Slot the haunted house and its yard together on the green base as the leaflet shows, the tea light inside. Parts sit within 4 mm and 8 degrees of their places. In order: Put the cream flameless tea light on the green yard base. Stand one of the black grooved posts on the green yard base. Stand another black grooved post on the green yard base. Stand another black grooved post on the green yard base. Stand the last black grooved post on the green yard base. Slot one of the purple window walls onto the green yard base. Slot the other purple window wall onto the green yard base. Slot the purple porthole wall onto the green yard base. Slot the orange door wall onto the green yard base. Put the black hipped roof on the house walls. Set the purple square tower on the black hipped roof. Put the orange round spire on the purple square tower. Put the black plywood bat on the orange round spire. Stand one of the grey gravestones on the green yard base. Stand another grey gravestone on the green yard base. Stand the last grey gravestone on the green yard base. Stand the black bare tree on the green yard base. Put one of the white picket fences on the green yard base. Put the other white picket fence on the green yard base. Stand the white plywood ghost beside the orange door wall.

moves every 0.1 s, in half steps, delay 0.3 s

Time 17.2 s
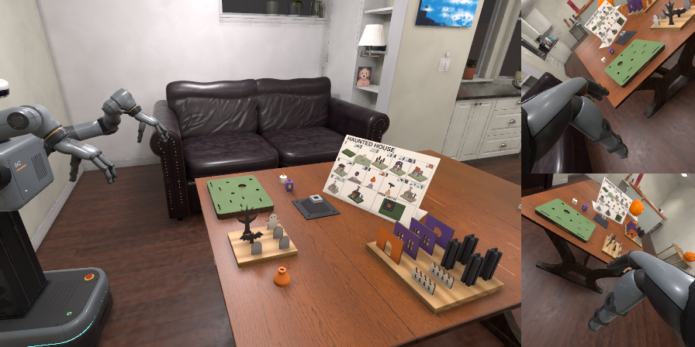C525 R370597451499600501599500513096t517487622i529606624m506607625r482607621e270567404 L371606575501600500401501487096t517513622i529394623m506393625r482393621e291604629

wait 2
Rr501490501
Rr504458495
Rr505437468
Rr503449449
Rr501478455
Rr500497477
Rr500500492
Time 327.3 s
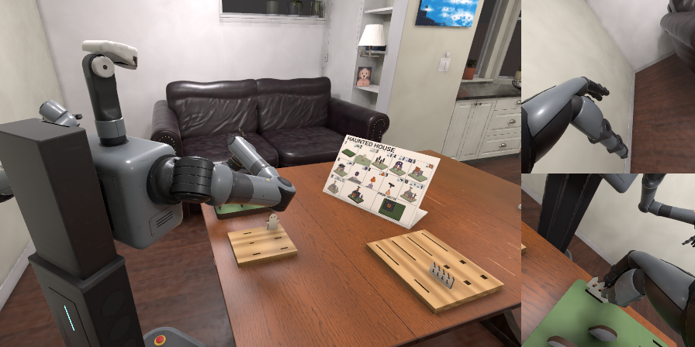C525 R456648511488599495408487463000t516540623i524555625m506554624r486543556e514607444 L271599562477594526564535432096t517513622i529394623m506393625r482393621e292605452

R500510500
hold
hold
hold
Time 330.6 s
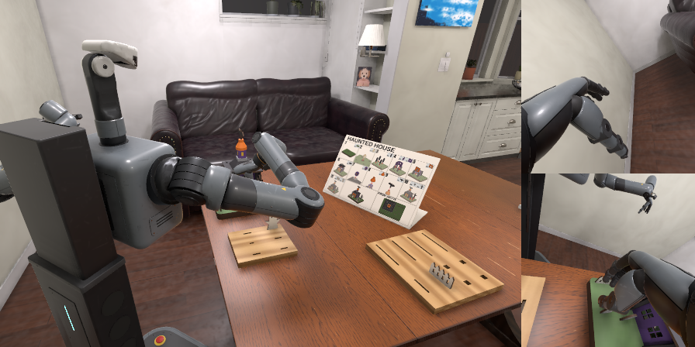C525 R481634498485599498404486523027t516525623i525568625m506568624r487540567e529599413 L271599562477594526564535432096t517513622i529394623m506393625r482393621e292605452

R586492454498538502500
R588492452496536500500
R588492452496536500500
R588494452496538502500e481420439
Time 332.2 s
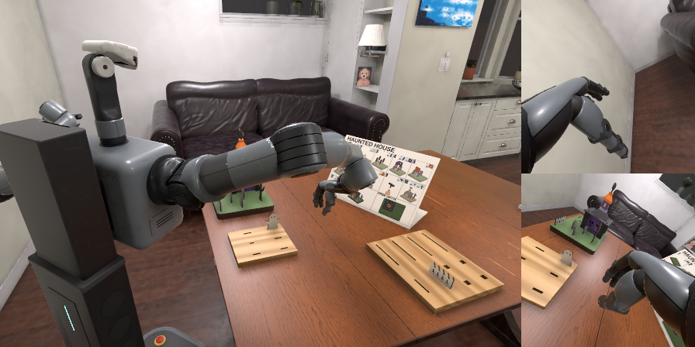C525 R554629458483598508476488596027t516525623i525568625m506568624r487540567e518545375 L271599562477594526564535432096t517513622i529394623m506393625r482393621e292605452

R588504450498536504500e506514498
R586504452500538502500e508514500
R586504452500538502500e508514502
R586506450500538502500e510516506
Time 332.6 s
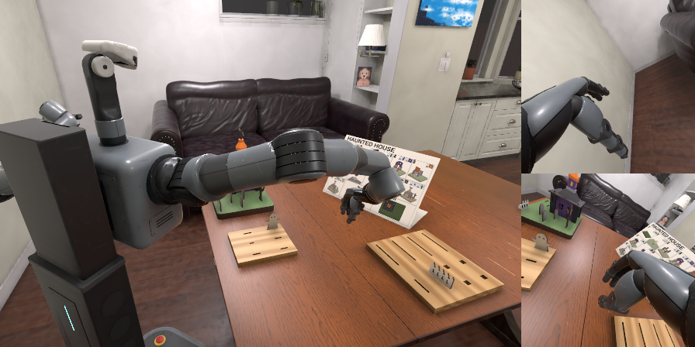C525 R574630447484598512504489599027t516525623i525568625m506568624r487540567e518548372 L271599562477594526564535432096t517513622i529394623m506393625r482393621e292605452

R584506454500538502500e514518509
R584510452500538502500
R582508456500538500500
R580512456500538502500
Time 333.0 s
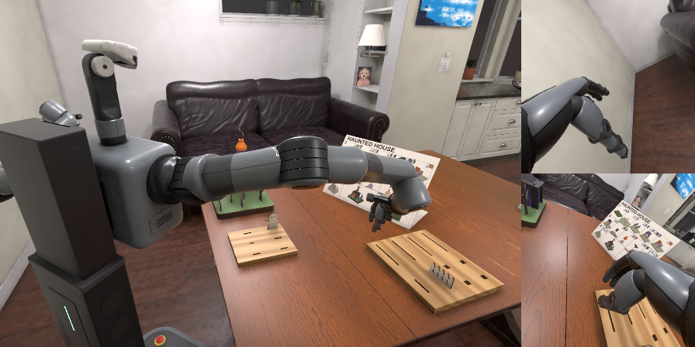C525 R592631437485598516532489594027t516525623i525568625m506568624r487540567e521551373 L271599562477594526564535432096t517513622i529394623m506393625r482393621e292605452

R576510457500536502500
R576512459500536502500
R572514461502538500500
R568516463502538500500
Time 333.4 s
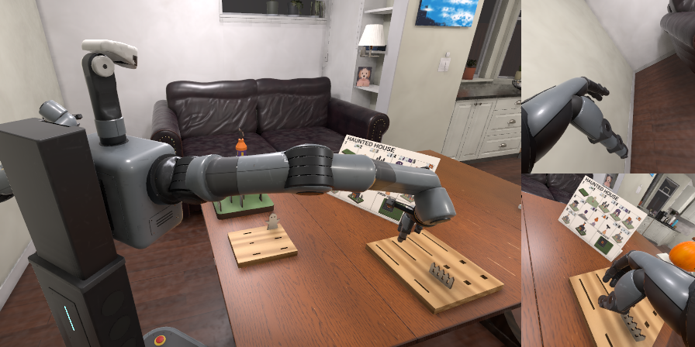C525 R610633427488597520557490582027t516525623i525568625m506568624r487540567e524556377 L271599562477594526564535432096t517513622i529394623m506393625r482393621e292605452

R564518467500538500500
R555520472500538500500
R547522476502538500500e508530510
R535528482502538500500e504522498
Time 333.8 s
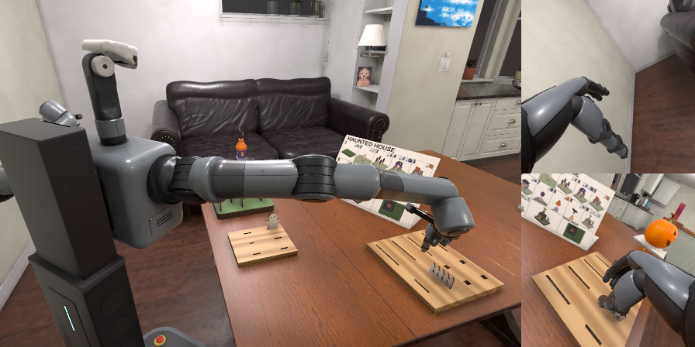C525 R625636419492597523577491563027t516525623i525568625m506568624r487540567e528564382 L271599562477594526564535432096t517513622i529394623m506393625r482393621e292605452

R521532487502530500500e500514494
R508532496500516500500e500514496
R502528500500506500500
hold
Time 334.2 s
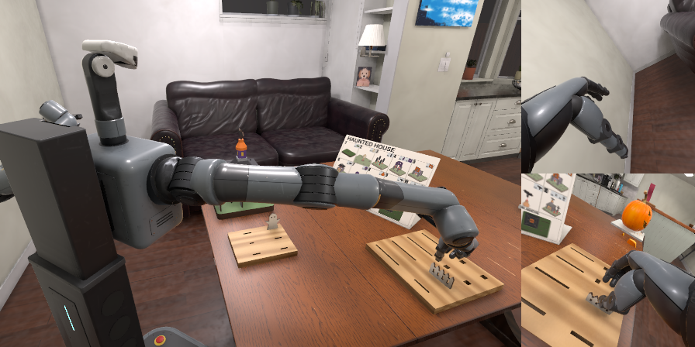C525 R634641414498597525591492540027t516525623i525568625m506568624r487540567e530570385 L271599562477594526564535432096t517513622i529394623m506393625r482393621e292605452

hold
hold
hold
R500508494500500498500t501504500i500495500m500496500
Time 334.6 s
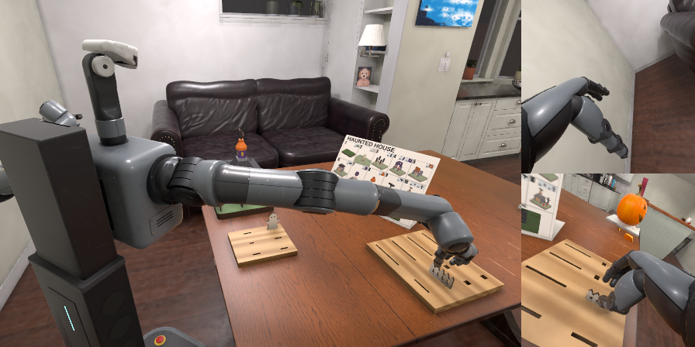C525 R635646414499597526593492535027t516525623i525568625m506568624r487540567e530573385 L271599562477594526564535432096t517513622i529394623m506393625r482393621e292605452

R500518490
R500528492m500496500
R500532498t500502500m500499500e502530502 Le500500502
R500536502t501510497i500494498m500495498r500500498e500532502
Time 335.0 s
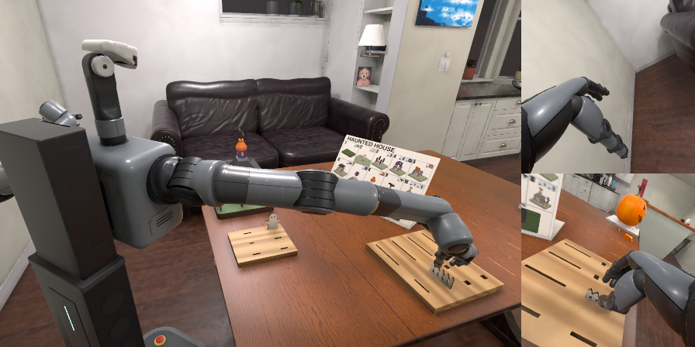C525 R635647413500597526593491535023t517527623i525566625m506566624r487540567e530573385 L271599562477594526564535432096t517513622i529394623m506393625r482393621e292605452

R500534500t500499500i500499500m500500501r500501500e500530504
R500520500t500505499i500497499m500497499r500500499e500516504
Rt499496502i500503501m500502501r500500501e500508500
hold
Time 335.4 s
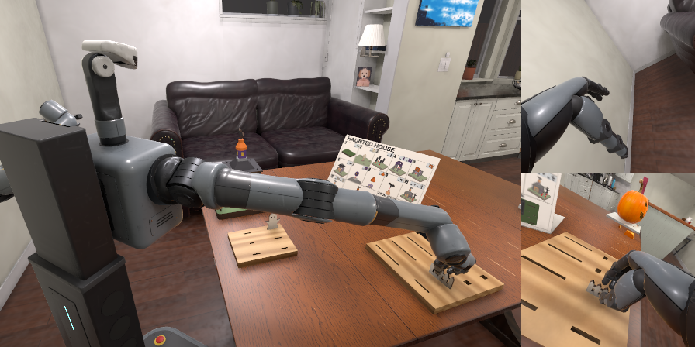C525 R635654412500597526593491535011t517534622i525560624m506562623r487540566e530579386 L271599562477594526564535432096t517513622i529394623m506393625r482393621e292605452

R500500500i500503501
hold
hold
Rt500504500i500497500m500497500
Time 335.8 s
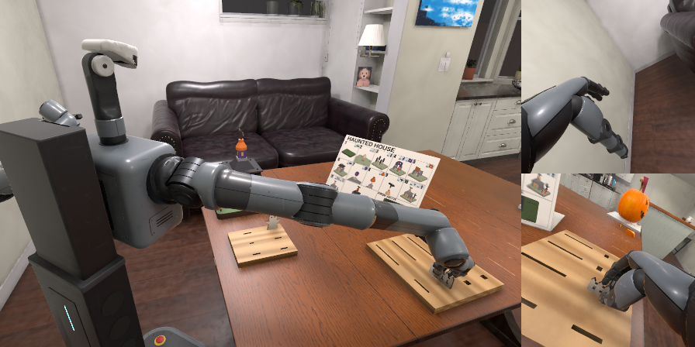C525 R635656412500597526593491535016t516530624i525563625m506564624r487540566e530581386 L271599562477594526564535432096t517513622i529394623m506393625r482393621e292605452

Rt500506500i499494500m500495500
Rt500506500m500495500
Rt500505500i499494500m500495500
Rt500505500i499494500m500495500
Rt500505500i499494500m500495500
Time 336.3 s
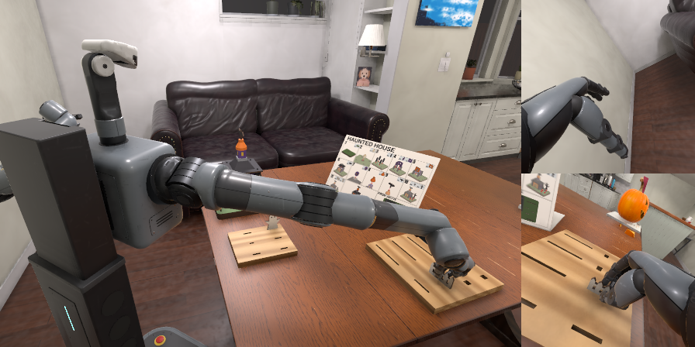C525 R635656412500597526593491535009t516534624i525559625m506560625r487540567e530581386 L271599562477594526564535432096t517513622i529394623m506393625r482393621e292605452

Rt501500500i500499499m500495500
Rt502514495i499491496m500494497r500500499
Rt504528487i499485493m500489493r500500497
Rt505538479i498480491m500485490
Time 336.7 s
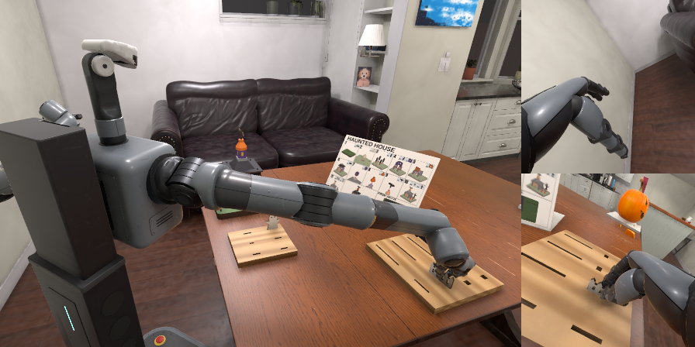C525 R635655412500597526593491535002t516537625i524555626m506555625r487540567e530581386 L271599562477594526564535432096t517513622i529394623m506393625r482393621e292605452

Rt505536481r500500497
Ri498479490r500500497
Rt506534482r500500497
Rr500500497
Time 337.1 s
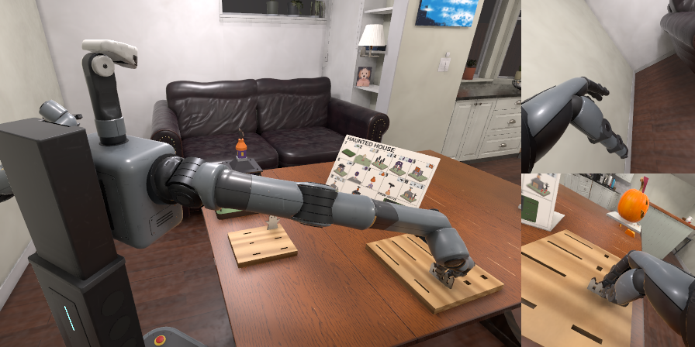C525 R635656412500597526593491535000t516540623i524555625m506555624r487540564e530581386 L271599562477594526564535432096t517513622i529394623m506393625r482393621e292605452

hold
R500498500r500501497
R500486500
R500470500
R500450500r500501499
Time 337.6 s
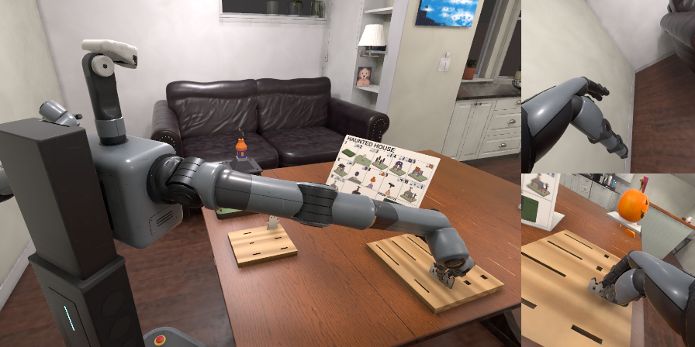C525 R635656412500597526593491535000t516540623i524555625m506554624r487540560e530581386 L271599562477594526564535432096t517513622i529394623m506393625r482393621e292605452

R496436504
R481432525500496500500
R462436546500494500500
R445446562500494500500
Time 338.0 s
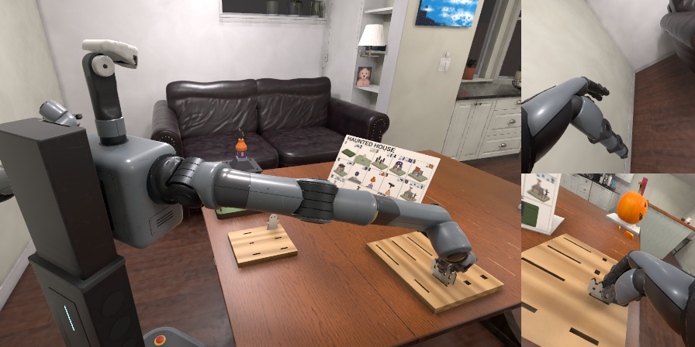C525 R635650412500597526593491535000t516540623i524555625m506555624r487542557e530577384 L271599562477594526564535432096t517513622i529394623m506393625r482393621e292605452

R433454569
R427462571
R423466573
R421470575
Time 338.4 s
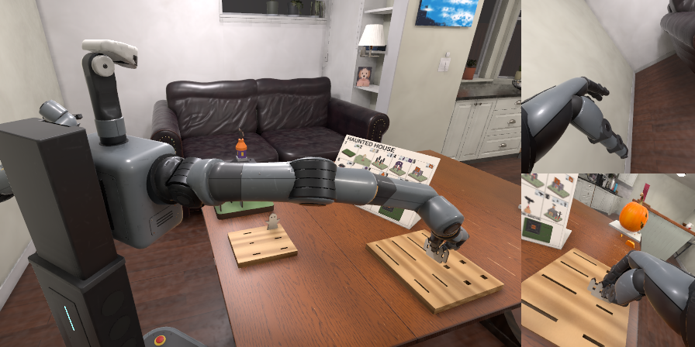C525 R628636421500597525592490538000t516540623i524555625m506555624r487542557e526561377 L271599562477594526564535432096t517513622i529394623m506393625r482393621e292605452

R419472574502502502500
R415476574502504502500e472454501
R413478572502504502500e474466495
R413478570502504500500
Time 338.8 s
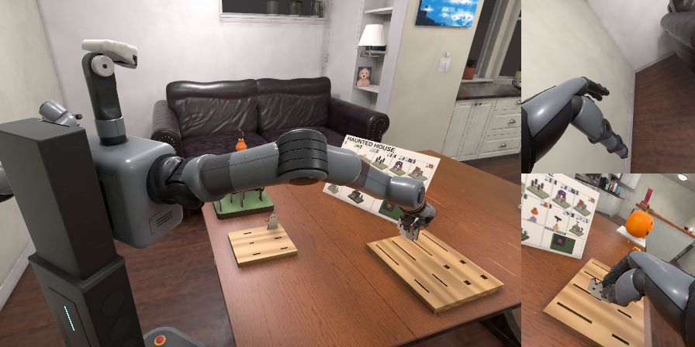C525 R613629436500597525592490538000t516540623i524555625m506555624r487542557e519547374 L271599562477594526564535432096t517513622i529394623m506393625r482393621e292605452

R413478564502506500500
R413480562502508502500
R413480562502508502500
R413482560502506500500t507534482m500484490r500501499
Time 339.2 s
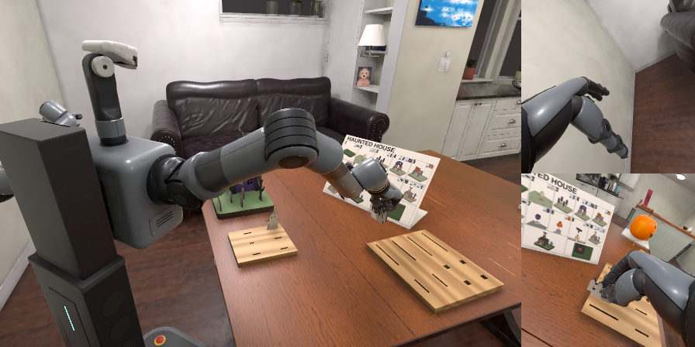C525 R594623451501597525593490535000t516540623i524555625m506555624r487542557e514539373 L271599562477594526564535432096t517513622i529394623m506393625r482393621e292605452

R411484560500506500500
R411486558500508502500
R409486560500508502500
R411486558500508500500
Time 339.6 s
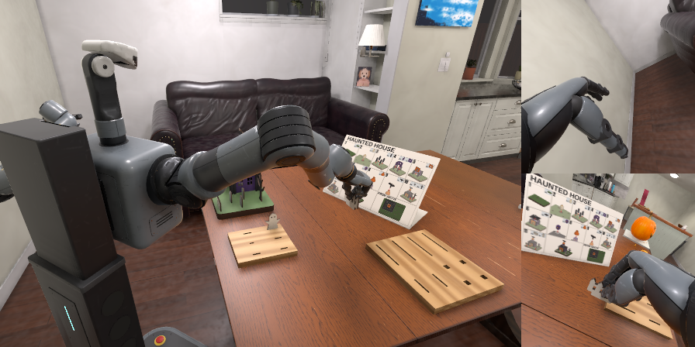C525 R576619464502597526595490529000t516540623i524555625m506554624r486543557e512538371 L271599562477594526564535432096t517513622i529394623m506393625r482393621e292605452

R411488558500508500500
R411490558500508500500
R409490558500506500500
R411492556500506502500
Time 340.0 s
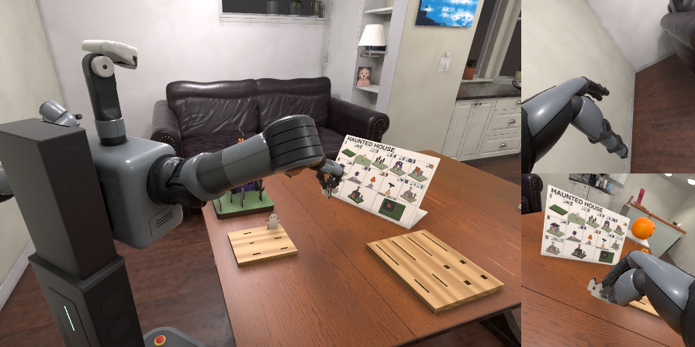C525 R556616477504597525597490523000t516539623i524555625m506554624r486543556e516543373 L271599562477594526564535432096t517513622i529394623m506393625r482393621e292605452

R409492556500508502500
R407494556500508500500e533602610
R407496558498506498500e517576619
R405496558498506500500
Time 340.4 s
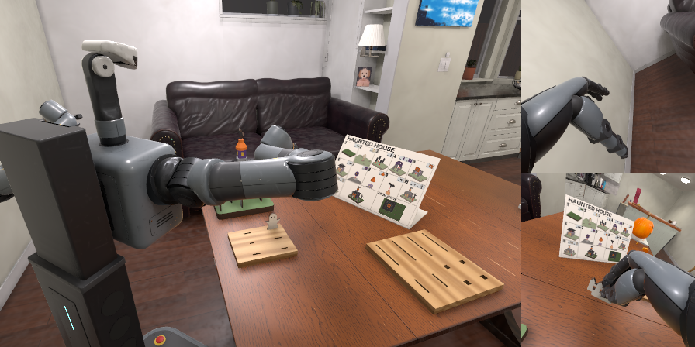C525 R537613490505597525598490518000t516539623i524555625m506554624r486543556e528564383 L271599562477594526564535432096t517513622i529394623m506393625r482393621e292605452

R405498556500506500500
R407500554500504500500e481512617
R405502554500504500500e477478611
R407502554500504500500e471454605
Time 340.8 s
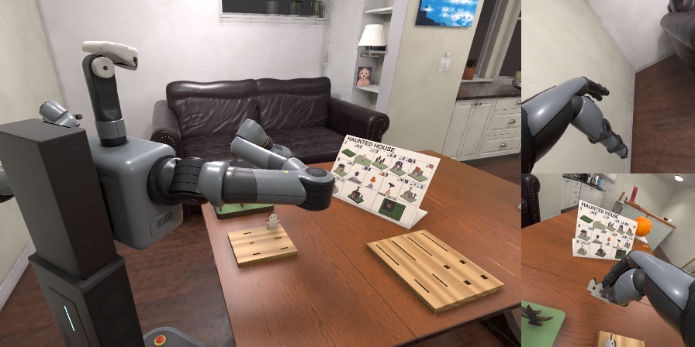C525 R517612502506597525599490513000t516539623i524555625m506554624r486543556e533583408 L271599562477594526564535432096t517513622i529394623m506393625r482393621e292606452

R407506556e463446600
R407508556e456448594
R409510554e446450588
R409514554e438450583
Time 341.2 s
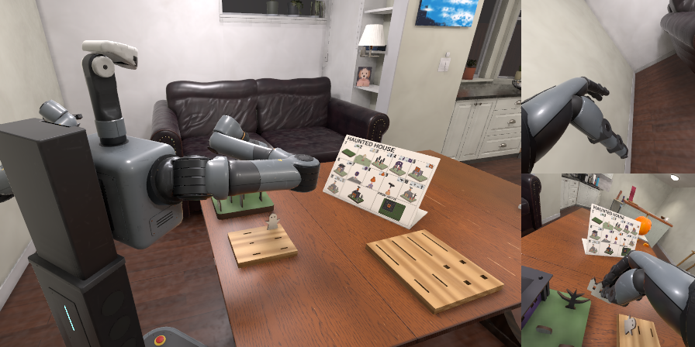C525 R497612514508597524599489510000t516539623i524555625m506554624r486543556e528581432 L271599562477594526564535432096t517513622i529394623m506393625r482393621e292605452

R409516554502496502500e433444575
R409522556502494502500e423442569
R413524556500494502500e421460563
R417530558500492500500e423494557
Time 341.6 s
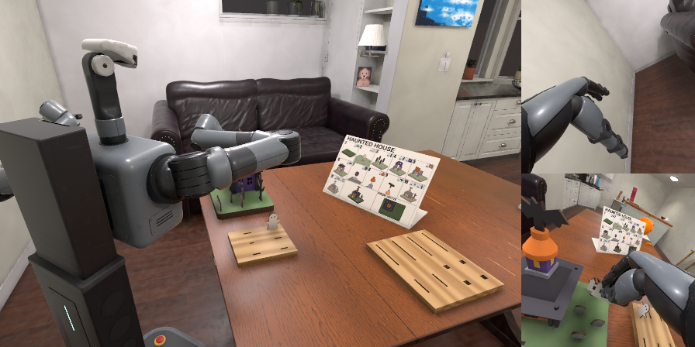C525 R477615526509597524599489510000t516539623i524555625m506554624r486543556e516569452 L271599562477594526564535432096t517513622i529394623m506393625r482393621e292605452

R421534561502488502500e426516551
R427542563502486502500
R431548565502486502500
R441554565502484502500
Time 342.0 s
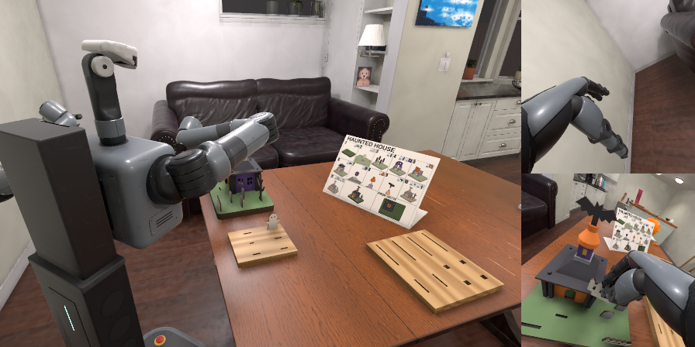C525 R458620539508597524598489514000t516539623i524555625m506554624r486543556e499562467 L271599562477594526564535432096t517513622i529394623m506393625r482393621e292605452

R451558568502484500500
R467558561502486500500
R480556551500488502500
R490550538
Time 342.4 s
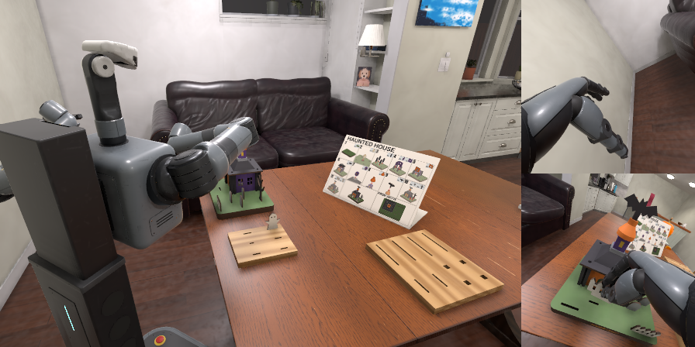C525 R443630552505597525597489523000t516539623i524555625m506554624r486543556e484568475 L271599562477594526564535432096t517513622i529394623m506393625r482393621e292605452

R497546522502496500500
R500538510
R502528502
R502516500
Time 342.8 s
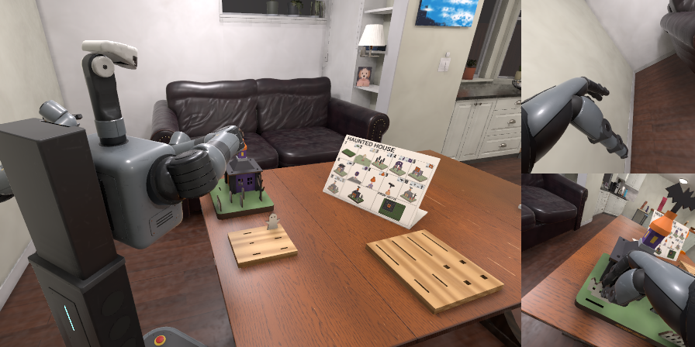C525 R438642564503597525595490530000t516539623i524555625m506554624r486543556e473576478 L271599562477594526564535432096t517513622i529394623m506393625r482393621e292605452

hold
hold
Rt507534482m500485492
hold
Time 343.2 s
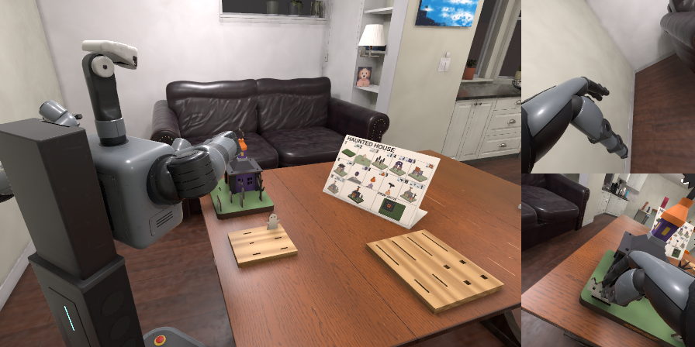C525 R438648565503596526594489531000t516539623i524555625m506554624r486543556e471580478 L271599562477594526564535432096t517513622i529394623m506393625r482393621e292605452

R502502496
R504504494502498502500
R504504494
R504506494
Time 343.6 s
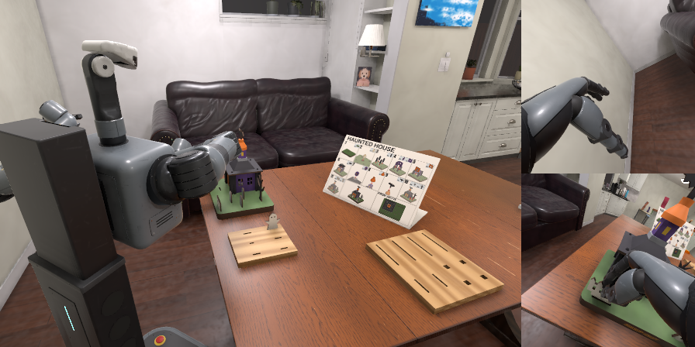C525 R438648565502596526594489531000t517539623i524555625m506554624r486543556e471581478 L271599562477594526564535432096t517513622i529394623m506393625r482393621e292605452

R502508496
R500510498
R500512500
R500512500
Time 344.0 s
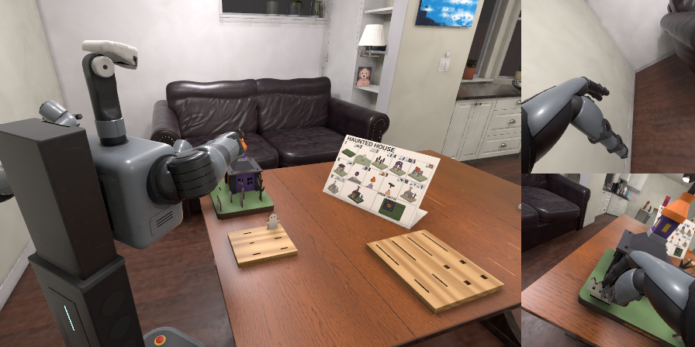C525 R439649564501596527594490532000t517539623i524555625m506554624r486543556e473581478 L271599562477594526564535432096t517513622i529394623m506393625r482393621e292605452

R500508500
R502502500502500500500
hold
hold
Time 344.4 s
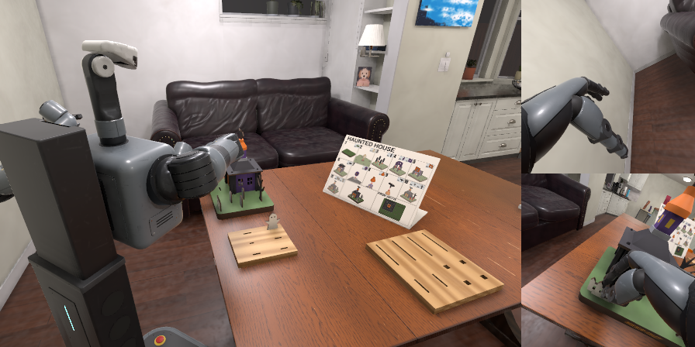C525 R438652564501596527594490532000t517539623i524555625m506554624r486543556e473582478 L271599562477594526564535432096t517513622i529394623m506393625r482393621e292605452

R500502500
R500506500
R500510500
R500510500
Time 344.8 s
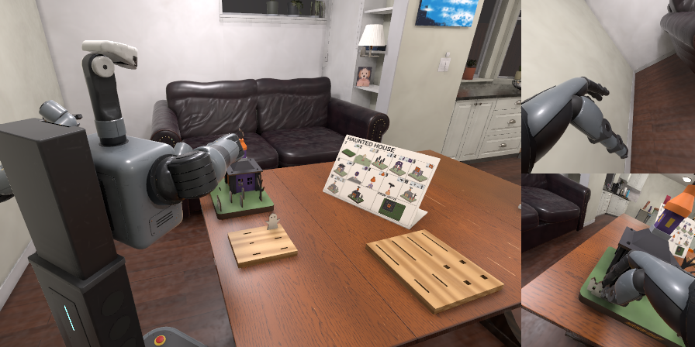C525 R439652564501596528594489532000t517539623i524555625m506554624r486543556e473582477 L271599562477594526564535432096t517513622i529394623m506393625r482393621e292605452

hold
hold
hold
Lr500502500
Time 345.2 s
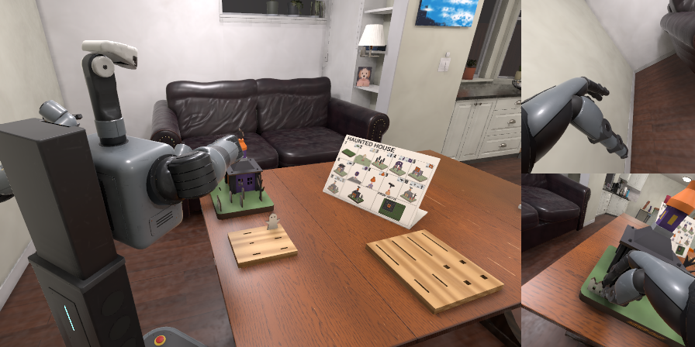C525 R439654564501596528594489532000t517540623i524555625m506554624r486543556e472583477 L271599562477594526564535432096t517513622i529394623m506393625r482393621e292605452

Lr502520501
Lr504551488
Lr505561459
Lr503542450
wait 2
